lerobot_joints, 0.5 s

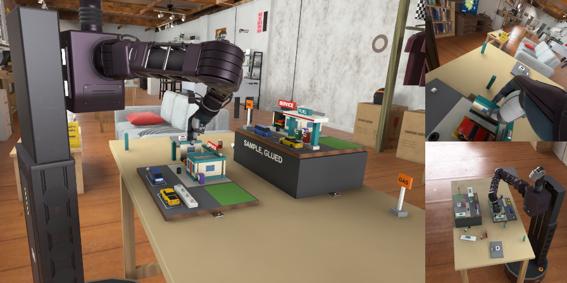R joints 93 78 -112 133 106 -51 -27, 291 -172 941, -26 -1 -97, 25 97 -7, 2, tips 12 28 104, 13 47 106, 5 37 53, -8 36 47, -18 36 43. Torso joints 682. Base. Camera -261 -965 1187, 61 75 -25, 78 -62 3
{"j1.pos": 93.2, "j2.pos": 77.8, "j3.pos": -112.0, "j4.pos": 132.7, "j5.pos": 105.5, "j6.pos": -50.8, "j7.pos": -27.1, "grip.pos": 3, "thumb_x.pos": 12.1, "thumb_y.pos": 27.7, "thumb_z.pos": 104.1, "index_x.pos": 13.4, "index_y.pos": 47.3, "index_z.pos": 105.6, "middle_x.pos": 5.4, "middle_y.pos": 37.4, "middle_z.pos": 53.1, "ring_x.pos": -8.3, "ring_y.pos": 36.3, "ring_z.pos": 46.9, "little_x.pos": -18.4, "little_y.pos": 35.5, "little_z.pos": 42.8, "t1.pos": 681.9, "forward.pos": 0.0, "left.pos": 0.0, "turn_left.pos": 0.0}

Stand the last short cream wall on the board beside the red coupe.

{"j1.pos": 99.3, "j2.pos": 65.7, "j3.pos": -114.3, "j4.pos": 136.1, "j5.pos": 91.0, "j6.pos": -61.9, "j7.pos": -0.3, "grip.pos": 0, "thumb_x.pos": 13.8, "thumb_y.pos": 39.5, "thumb_z.pos": 100.6, "index_x.pos": 15.4, "index_y.pos": 34.7, "index_z.pos": 100.9, "middle_x.pos": 5.4, "middle_y.pos": 37.5, "middle_z.pos": 53.3, "ring_x.pos": -8.4, "ring_y.pos": 36.0, "ring_z.pos": 46.8, "little_x.pos": -18.1, "little_y.pos": 35.6, "little_z.pos": 42.8, "t1.pos": 680.0, "forward.pos": 0.0, "left.pos": 0.0, "turn_left.pos": 0.0}
